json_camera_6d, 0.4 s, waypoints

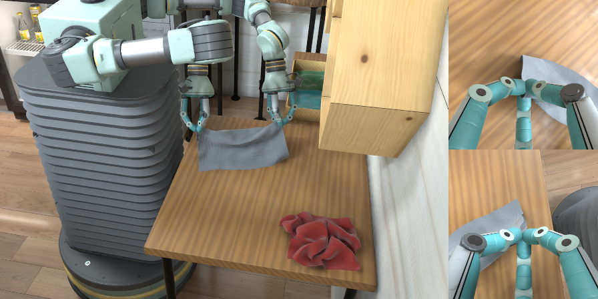R -78 -65 1291, -2 99 15, -60 -13 79, 0, tips 0 -10 145, 6 4 144, -5 4 144. L 172 -83 1314, 13 98 16, -43 20 -88, 0, tips 0 9 144, 5 -1 143, -8 -4 144. Base. Camera 846, 0 -79 -62
{"right": {"position": [-0.078, -0.065, 1.291], "rotation": [-0.800, 0.076, -0.595, -0.599, -0.127, 0.790], "gripper": 0.000, "thumb": [0.000, -0.010, 0.145], "index": [0.006, 0.004, 0.144], "middle": [-0.005, 0.004, 0.144]}, "left": {"position": [0.172, -0.083, 1.314], "rotation": [0.896, -0.048, -0.442, -0.425, 0.196, -0.884], "gripper": 0.000, "thumb": [0.000, 0.009, 0.144], "index": [0.005, -0.001, 0.143], "middle": [-0.008, -0.004, 0.144]}, "base": [0.000, 0.000, 0.000]}

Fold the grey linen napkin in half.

{"right": {"position": [-0.078, -0.063, 1.314], "rotation": [-0.805, 0.081, -0.588, -0.593, -0.112, 0.797], "gripper": 0.000, "thumb": [0.000, 0.000, 0.140], "index": [-0.006, -0.003, 0.136], "middle": [0.006, -0.004, 0.137]}, "left": {"position": [0.172, -0.079, 1.335], "rotation": [0.899, -0.036, -0.437, -0.425, 0.172, -0.889], "gripper": 0.000, "thumb": [0.000, 0.002, 0.140], "index": [-0.005, 0.003, 0.137], "middle": [0.004, 0.003, 0.137]}, "base": [0.000, 0.000, 0.000]}
